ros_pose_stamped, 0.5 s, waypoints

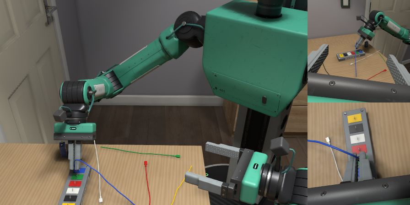R 634 -262 68, 45 36 -82, 62 -79 0, 5. L 552 99 244, 21 -97 -7, -97 -20 -13, 110. Camera 969 323 699, -64 -54 -55, -64 77 -1
right_pose: {position: {x: 0.6344, y: -0.2625, z: 0.0680}, orientation: {x: -0.900, y: -0.312, z: -0.286, w: 0.101}}
right_gripper: {position: 0.0046}
left_pose: {position: {x: 0.5522, y: 0.0986, z: 0.2437}, orientation: {x: 0.538, y: -0.496, z: 0.558, w: 0.391}}
left_gripper: {position: 0.1100}

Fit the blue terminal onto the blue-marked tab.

right_pose: {position: {x: 0.6342, y: -0.2624, z: 0.0709}, orientation: {x: -0.901, y: -0.311, z: -0.286, w: 0.102}}
right_gripper: {position: 0.0000}
left_pose: {position: {x: 0.5525, y: 0.0990, z: 0.2426}, orientation: {x: 0.538, y: -0.496, z: 0.558, w: 0.391}}
